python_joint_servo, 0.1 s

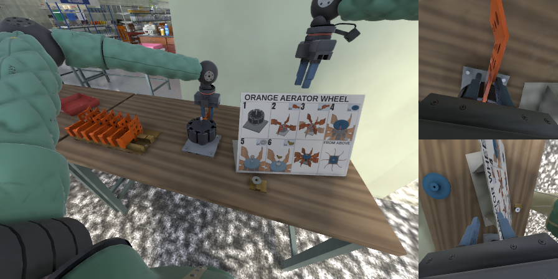R joints 126 38 -109 102 -57 94 -45, 708 -147 298, -14 -4 -99, -96 -25 15, 40. L joints 116 46 -117 114 103 -76 62, 709 201 95, 0 0 -100, 1 -100 0, 31. Torso joints 509. Base. Camera 143 24 475, 72 21 -66, 28 -96 0
right.servo_j([2.191, 0.669, -1.907, 1.786, -0.996, 1.646, -0.792])
right.gripper.move(0.040)
left.servo_j([2.028, 0.808, -2.042, 1.984, 1.801, -1.332, 1.086])
left.gripper.move(0.031)
torso.move(0.509)
base.move(0.000, 0.000, 0.000)

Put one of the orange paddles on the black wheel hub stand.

left.servo_j([2.027, 0.809, -2.041, 1.983, 1.803, -1.333, 1.084])
left.gripper.move(0.039)
